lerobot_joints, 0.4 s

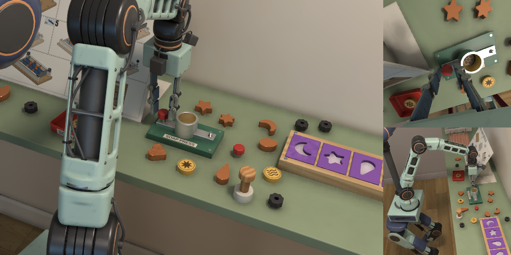R joints -28 22 -14 94 5 65 9, 500 149 995, 0 0 -100, 7 -100 0, 37. Torso joints 293. Camera -412 -400 1794, 70 36 -62, 51 -85 9
{"j1.pos": -28.5, "j2.pos": 21.6, "j3.pos": -13.9, "j4.pos": 93.8, "j5.pos": 5.5, "j6.pos": 65.3, "j7.pos": 9.3, "grip.pos": 27, "t1.pos": 292.9}

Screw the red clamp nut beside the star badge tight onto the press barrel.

{"j1.pos": -20.4, "j2.pos": 21.4, "j3.pos": -3.4, "j4.pos": 93.4, "j5.pos": 1.1, "j6.pos": 65.6, "j7.pos": -42.1, "grip.pos": 27, "t1.pos": 293.0}
